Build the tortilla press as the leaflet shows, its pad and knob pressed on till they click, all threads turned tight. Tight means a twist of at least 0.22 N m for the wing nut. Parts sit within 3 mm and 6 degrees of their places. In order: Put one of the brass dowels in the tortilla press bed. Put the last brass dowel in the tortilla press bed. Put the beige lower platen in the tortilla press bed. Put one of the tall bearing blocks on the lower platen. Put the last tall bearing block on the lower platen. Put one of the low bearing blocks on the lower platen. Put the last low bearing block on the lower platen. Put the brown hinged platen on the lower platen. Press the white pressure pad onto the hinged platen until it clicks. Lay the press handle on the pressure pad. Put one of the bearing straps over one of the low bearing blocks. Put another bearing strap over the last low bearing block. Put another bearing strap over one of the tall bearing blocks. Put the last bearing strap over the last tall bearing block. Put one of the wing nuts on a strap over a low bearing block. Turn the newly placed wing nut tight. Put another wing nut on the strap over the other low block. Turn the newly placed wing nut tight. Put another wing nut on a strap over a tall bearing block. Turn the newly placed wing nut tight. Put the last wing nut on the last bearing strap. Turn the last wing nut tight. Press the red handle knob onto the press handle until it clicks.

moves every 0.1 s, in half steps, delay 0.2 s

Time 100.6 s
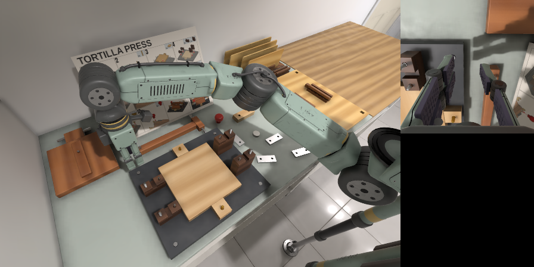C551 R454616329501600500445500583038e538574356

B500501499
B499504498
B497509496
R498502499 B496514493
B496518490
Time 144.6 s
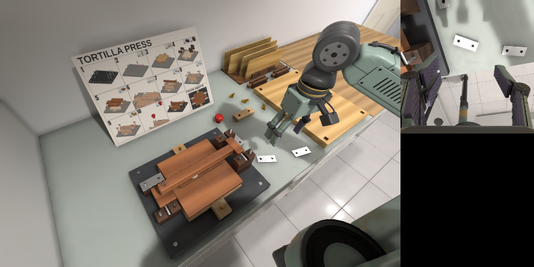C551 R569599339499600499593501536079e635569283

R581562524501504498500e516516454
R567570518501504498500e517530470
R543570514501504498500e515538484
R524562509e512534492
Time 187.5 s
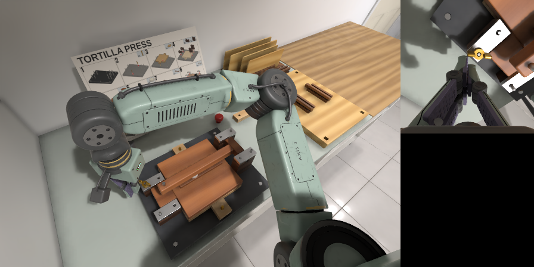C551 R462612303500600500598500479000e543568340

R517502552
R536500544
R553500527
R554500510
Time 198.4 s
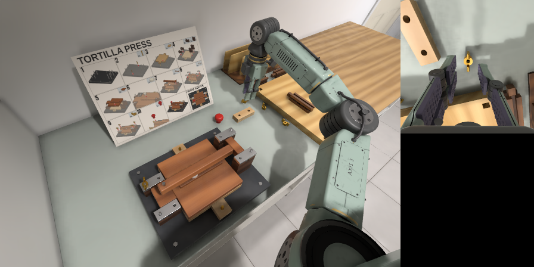C551 R554623412500600500472500596032e597585336

R500530500e506512499
R499534502
R500526500
R500516500
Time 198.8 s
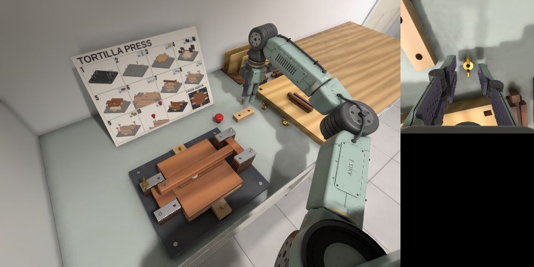C551 R554630412500600500472500596032e599587336

R500508500
hold
hold
R500500500500500500468
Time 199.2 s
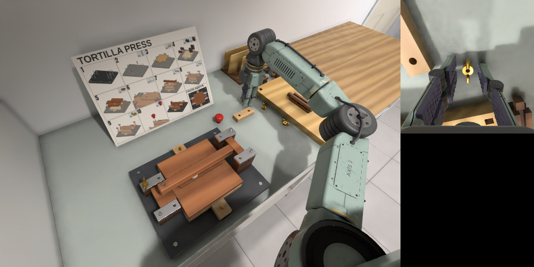C551 R554631412500600500472500596032e599588336

hold
hold
hold
hold
hold
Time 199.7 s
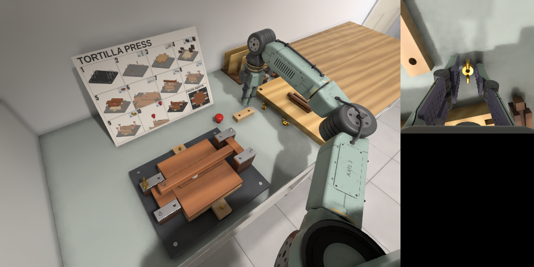C551 R554631412500600500472500596015e599588336

hold
hold
hold
hold
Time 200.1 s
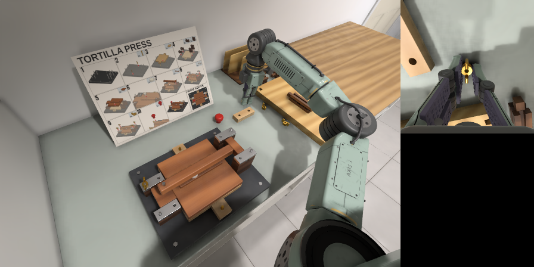C551 R554631412500600500472500596014e599588336

R500482500
R500462497500498500500
R496436492500492500500
R491416485500486500500e489454494
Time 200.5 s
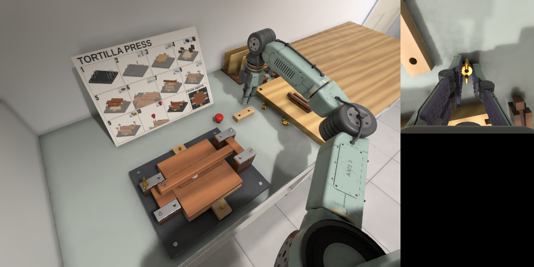C551 R554629412500600500472500596013e598587336

R481406469500480500500e492448491
R469402452500474500500e496450486
R459414433500470500500e503458484
R452432423497468500500e509454476
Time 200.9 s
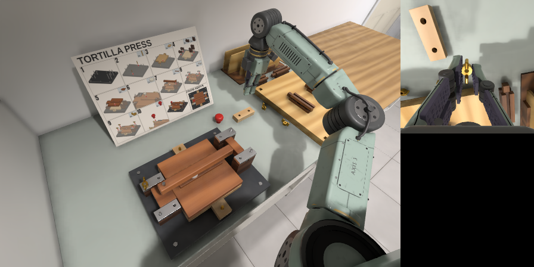C551 R550608405500600501458499591013e597576334

R445452409497466500500e514454473
R438474401497464500500e516472477
R438492401497462500500e514492486
R438500399497460500500e511500493
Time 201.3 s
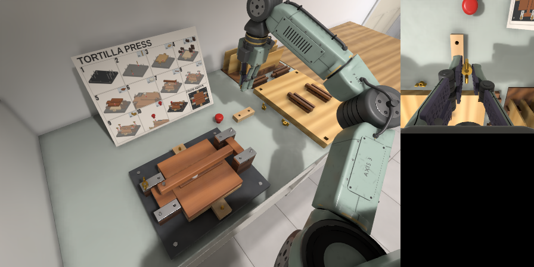C551 R540597389500600501439500579013e600568328

R438500399499460502500e504502498
R436500397499458502500e495502503
R435502399497458500500e484500510
R435502399497458500500e479498514
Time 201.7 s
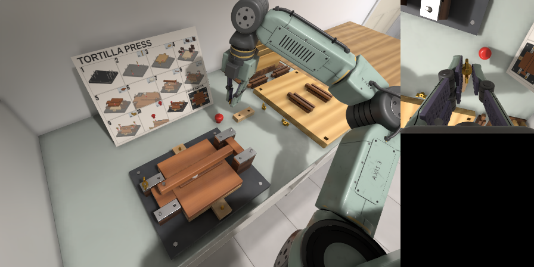C551 R526596366500600501418500558013e601567327

R435500396497456500500e472496516
R435500396499458502500e465496518
R435500399499460502500e457492519
R437502400497460500500e447488521
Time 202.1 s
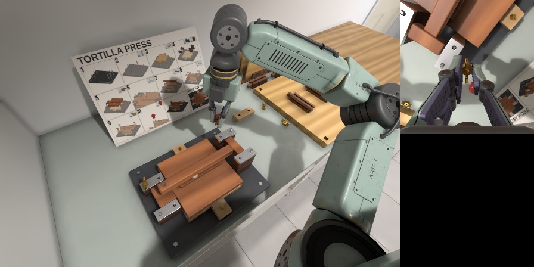C551 R511597341500600501403500525013e595566330

R436502397497462500500e440486521
R436500397497464500500e427494526
R435500396499466502500e415494526
R435500399499468502500e412486517
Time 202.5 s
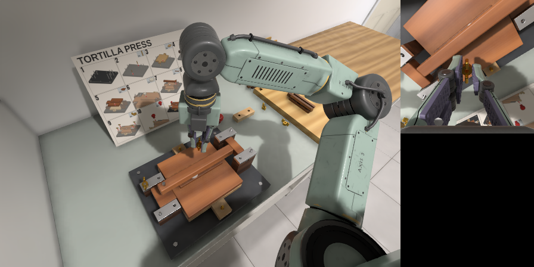C551 R498597319501600501400501496013e582563335

R438500401499472502500e413478507
R443502411497476500500
R452508428497482500500e424494505
R464514443499488502500e439502505
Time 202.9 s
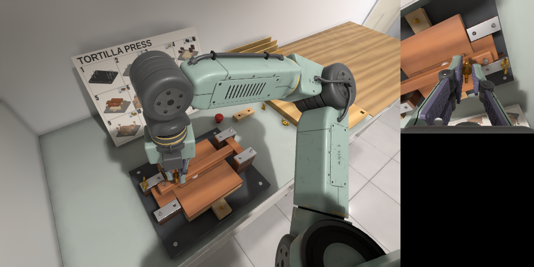C551 R486597300501600501403501477013e563559337

R478520464499494502500e460514509
R488522480499496502500e473522511
R495516493
R498506499
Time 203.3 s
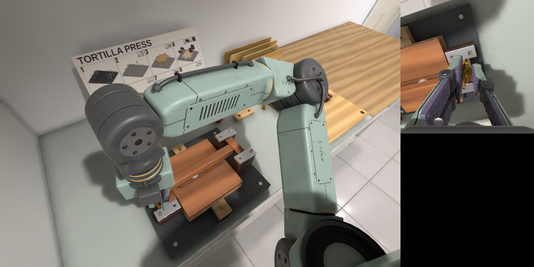C551 R480600290500600500405501469013e552561338

hold
hold
R500512500
R500524500
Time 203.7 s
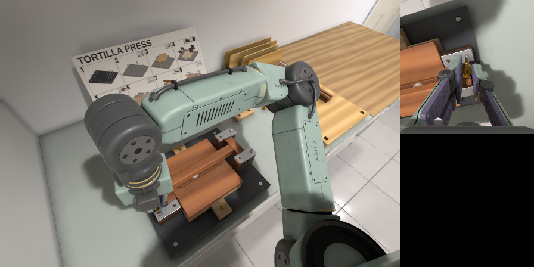C551 R479602289500600500405500469013e552562338

R500532500
R500536500
R500530500
R500522500e503506503
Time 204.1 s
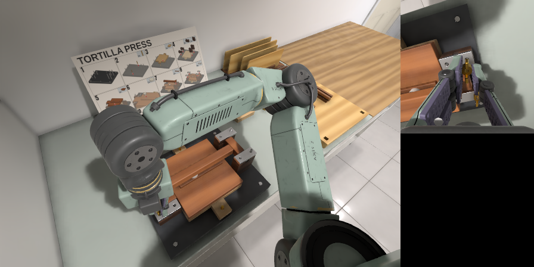C551 R479608289500600500405500469013e552565340

R500514500e504502501
R500508500e502502501
R500506500e500502503
R500508500e502502501
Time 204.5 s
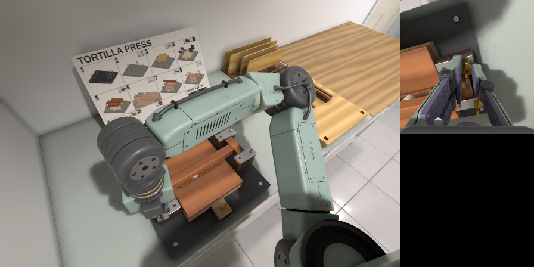C551 R479611289500600500405500469013e552566340

R500508500
R500510500
R500508500
R500506500500506500500
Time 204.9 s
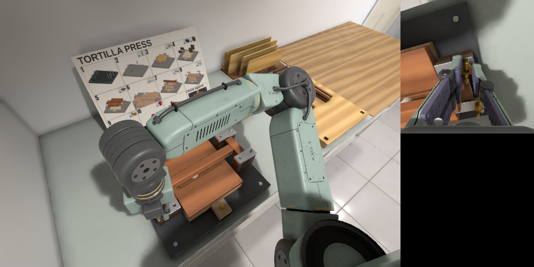C551 R479613289500600500405500469013e552566341

R500504500500546500500e499504502
R499502502500588500500e504494498
R499502502500606500500e505492497
R500502500500612500500e502502501
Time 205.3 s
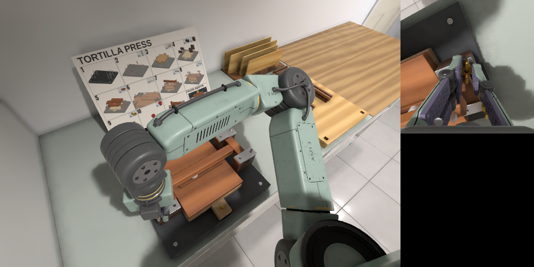C551 R479614289500600500400500501013e552566341

R499502502500614500500e497508503
R500502500500612500500e500500500
R499502502500614500500e502500501
R499502502500606500500e496510505
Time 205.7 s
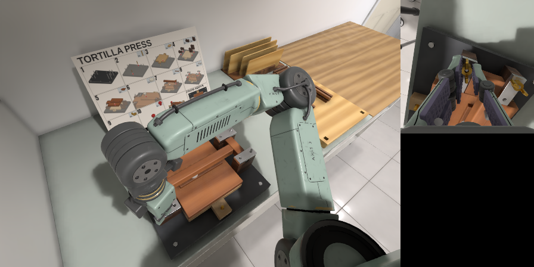C551 R480614289500600500433500575013e553566341

R497502500500566500500e493514505
hold
hold
hold
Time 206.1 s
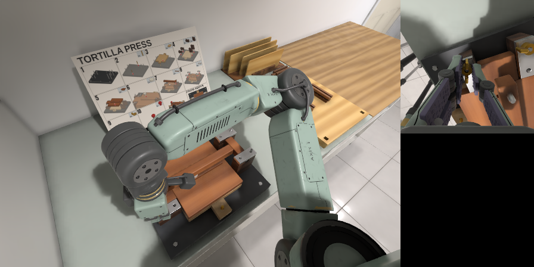C551 R480614289501600500478500598013e552568341

R497502500500500500510
hold
hold
hold
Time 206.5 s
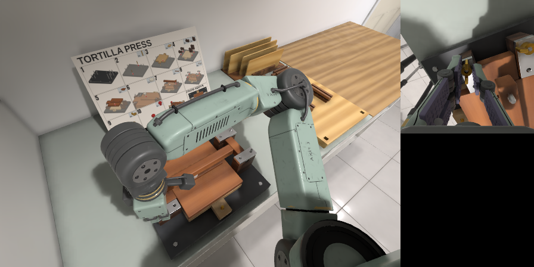C551 R479614289501600500479500598022e552568341

R502490501
R500476500
R500470500500510500500
R500476500500526500500
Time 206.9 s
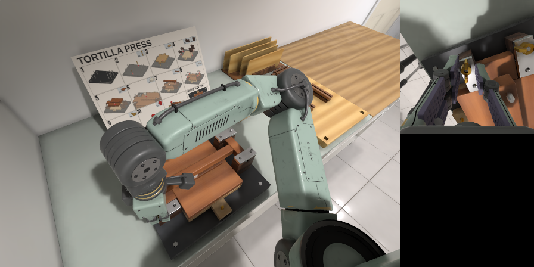C551 R479612289501600500479500598024e552567341

R497488487500534500477e496482492
R489498463500530500500e467494496
R487502459500520500500e461498497
R494502479e481498498
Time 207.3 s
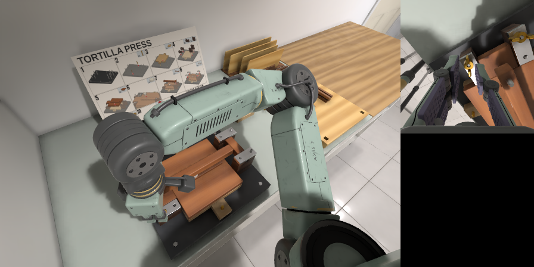C551 R478609286500600500499500600018e549564339

R501506496e496504502
R502516501e502508504
R489518504e495508503
R473508511
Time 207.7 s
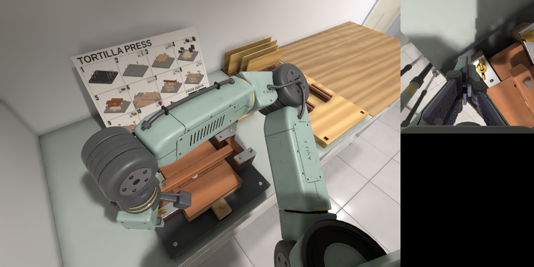C551 R478610283500600500503500600000e547564339

R466502526
R469500545
R483500550
R499500543
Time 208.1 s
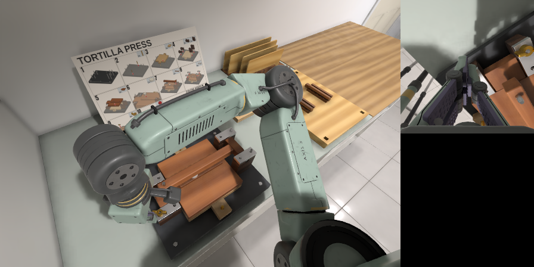C551 R471612290501600499503501600000e544566340

R523500529502500501500
R551500510e555504505
R570500500e564502503
R578504496e567508503
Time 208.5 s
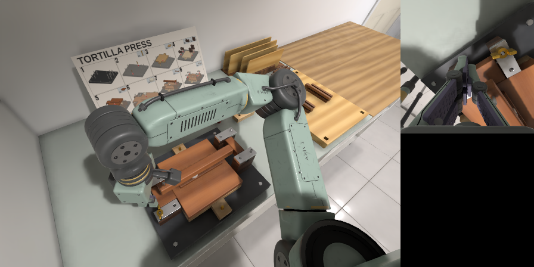C551 R475611295499600499503501600000e551568341

R559502491
R534502476
R506500461
R486500447
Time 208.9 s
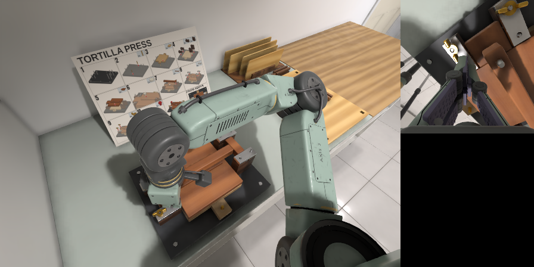C551 R488612293499600500503500600000e562569342

R467502448
R450504463
R444500486
R443500508e459490493
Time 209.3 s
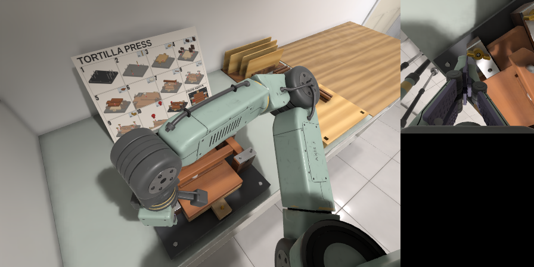C551 R480612283501600500503500600000e551565340

R451500530
R464500548
R481500552
R500502544
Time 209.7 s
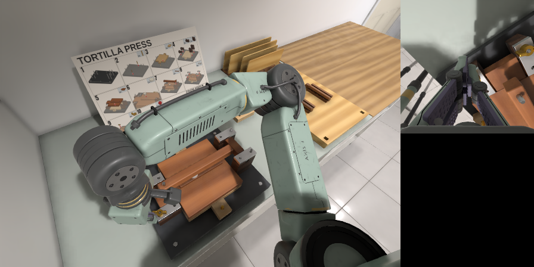C551 R471612288501600500503500600000e545565339

R523500529
R551500510
R568500498e564504503
R576504495e568506501
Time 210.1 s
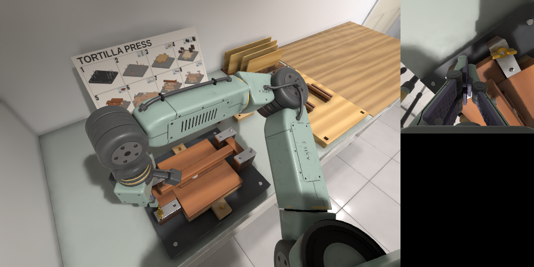C551 R475611295499600500503501600000e552568341

R559502491e551506500
R533500478e520498498
R507500462e488486496
R487500449
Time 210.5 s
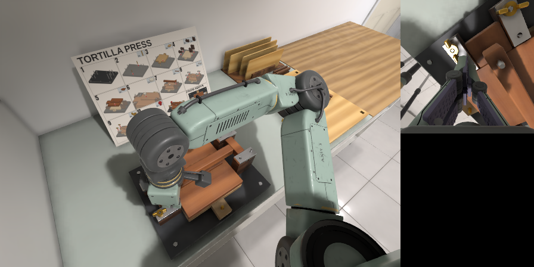C551 R488612293499600500503500600000e562568341

R467502448
R453504462e426500499
R444500486e427520505
R443500508
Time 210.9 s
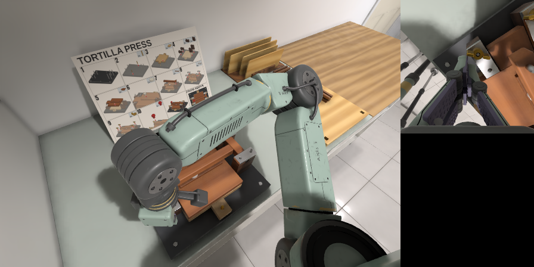C551 R482612283500600500503500600000e551565340

R449504528
R466504545
R482502545
R494500523
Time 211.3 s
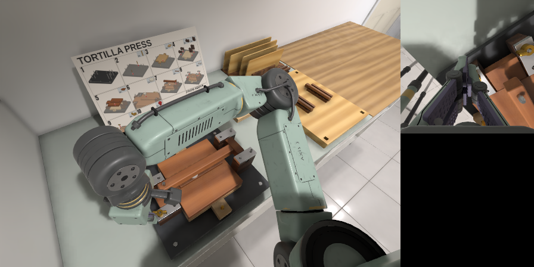C551 R472612288501600500503500600000e543568341

hold
hold
R502500501
R502500510
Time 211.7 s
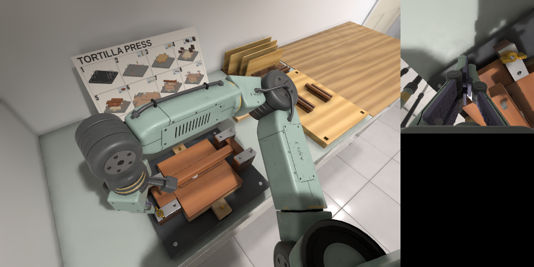C551 R471612291500600500503500600000e544569341

R505500522
R521500525
R547500512
R567500500e560506505
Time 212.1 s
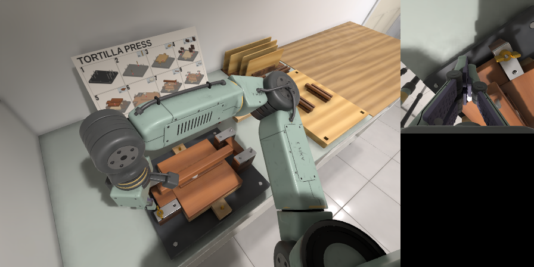C551 R473612295500600500503500600000e547571342

R577504497e567506503
R559502491
R533500478
R506500461
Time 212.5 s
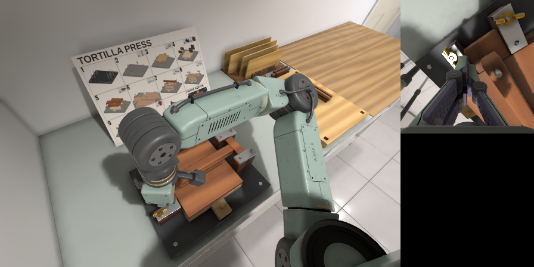C551 R487612294499600500503500600000e560572343

R486500450
R466502450
R452504461
R443502485
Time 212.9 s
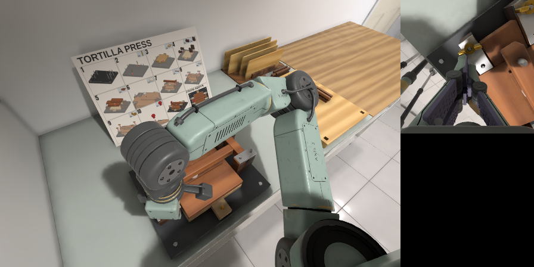C551 R485612285500600500503500600000e553568342

R444500509
R449504528e478502498
R462502547
R481502552
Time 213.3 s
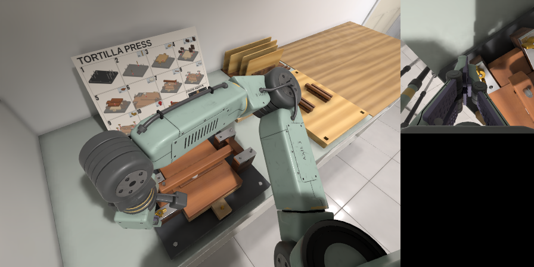C551 R473612286501600500503500600000e543567340

R499500546
R520500529
R540500511
R538494500
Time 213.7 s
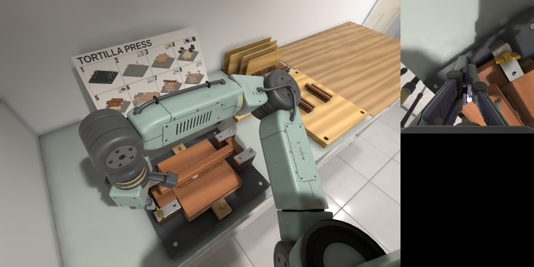C551 R472612295500600499503501600000e547570342

R522482498
R511482486500490500500e501490496
R511490468500472500500e487496497
R510498465500448500523e476514504
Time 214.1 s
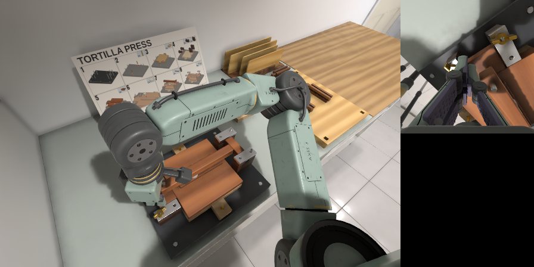C551 R478609294500600500500500600000e552569342

R505500481500426500500e472530509
R501502496500432500500e482522506
R499502502500464500500
R500500500
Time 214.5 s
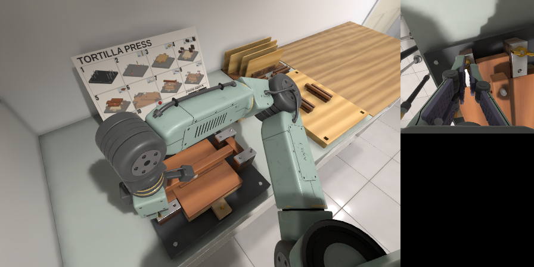C551 R479609289500600500454500589018e548573343

hold
hold
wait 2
R500500500501486498500e497502500
R500504500501470498500e501496498
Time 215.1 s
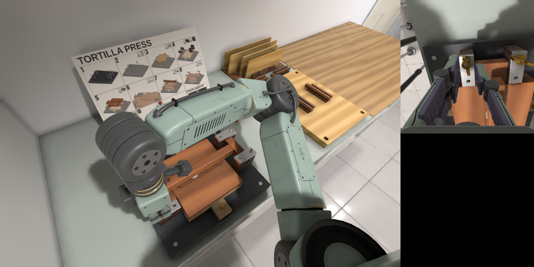C551 R479609289500600500453500588023e547574343

R500512500500466500500e507492498
R500520500500468500500e506502502
R500522500500478500500
R500520500
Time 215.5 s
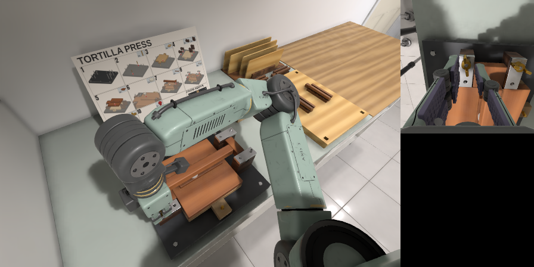C551 R479611289500600500436500577023e548573343

R500512500
R500506500500502500477
hold
hold
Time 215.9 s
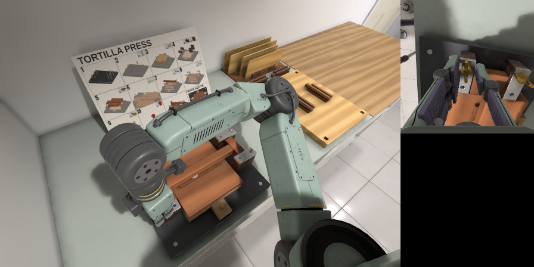C551 R479615289500600500431500573023e548575344

hold
hold
hold
hold
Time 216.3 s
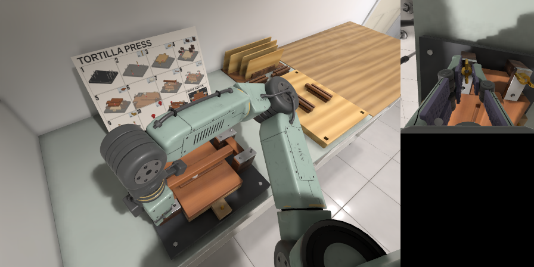C551 R479615289501600500431500573014e548575344

hold
R499498502500506500500
R499498502500542500500
R499498502500584500500
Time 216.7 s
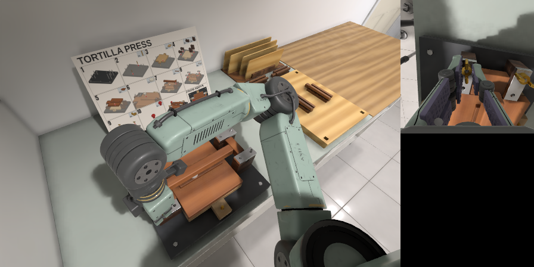C551 R479615289501600500432500573013e548575344

R499498502500604500500e532442479
R500498500500608500500e520462485
R500498500502606501500e504494498
R500498500500606500500e503494497
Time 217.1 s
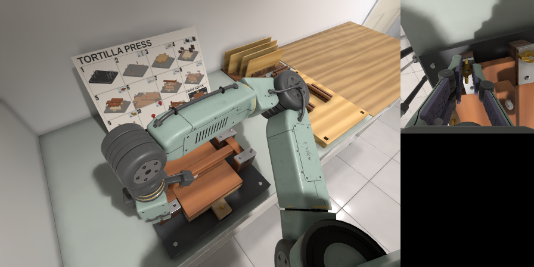C551 R479615289500600500485500599013e553567341

R500498500500604500500e503494497
R500498500500604500500e500502500
R500498500500604500500e497502500
R500498500501606498500e497500500
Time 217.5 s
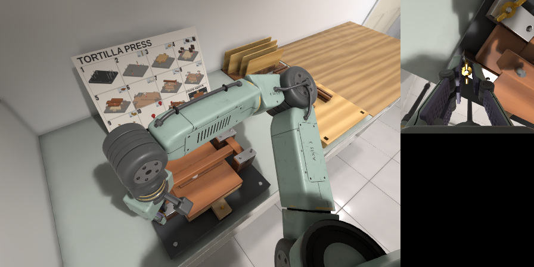C551 R480615289500600499560500580013e553567341

R498498499501606498500e497498500
R498498499500602500500e501492496
R498498499500584500500e497502500
R500498500500564500500e497504500
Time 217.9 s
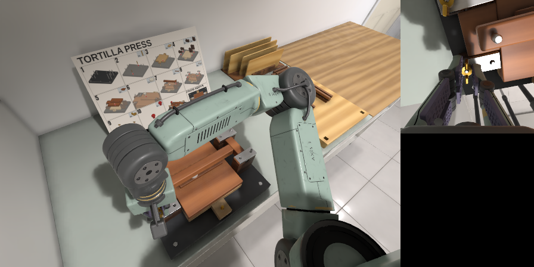C551 R480615289500600500599500515013e553566341

R500498500500536500500
hold
hold
hold
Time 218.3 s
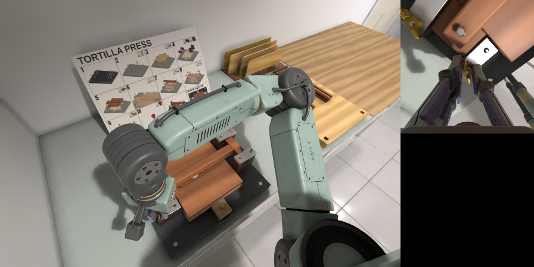C551 R480615289500600500597500477013e553567341

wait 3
R498496499
hold
hold
R500496500500502500511
hold
hold
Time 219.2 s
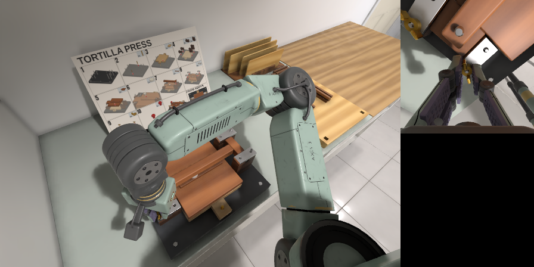C551 R480615289500600500597500477013e553567341

R500500500
hold
hold
hold
hold
